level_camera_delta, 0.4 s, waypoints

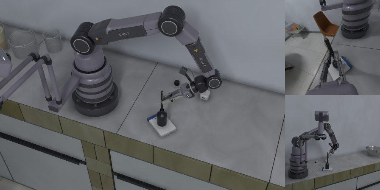R 54 1135 1064, -88 46 -8, -10 0 100, 9. Camera 1290, -2 72 69, 100 3 0

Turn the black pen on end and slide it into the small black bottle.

R500509500500500500491
